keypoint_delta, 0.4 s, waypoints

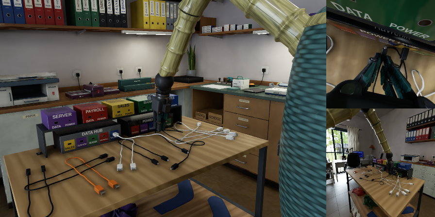R -27 353 1153, -12 98 18, 81 -1 59, 12. Base. Camera 398, -1 23 97, 100 2 0

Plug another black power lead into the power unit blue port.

R496499507508500505488500491 B500500500
